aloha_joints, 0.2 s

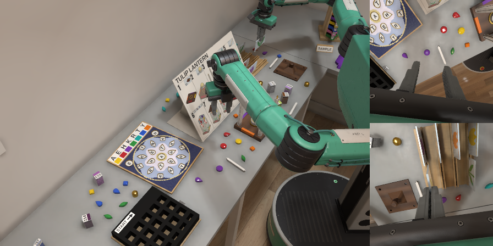R joints 99 98 -90 120 -87 98 -30, 385 -533 182, 0 0 -100, 79 -61 0, 2. L joints 107 19 -95 86 -75 92 -9, 607 32 263, 0 1 -100, -97 -24 0, 40. Torso joints 586. Base. Camera 719 953 1176, 1 -68 -73, -100 -1 -1
[1.865, 0.339, -1.657, 1.509, -1.303, 1.608, -0.163, 0.36, 1.719, 1.712, -1.571, 2.091, -1.518, 1.704, -0.527, 0.02, 0.586, 0.000, 0.000, 0.000]

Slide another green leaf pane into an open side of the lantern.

[1.864, 0.339, -1.658, 1.508, -1.304, 1.608, -0.164, 0.36, 1.752, 1.655, -1.486, 2.187, -1.426, 1.795, -0.362, 0.00, 0.586, 0.000, 0.000, 0.000]
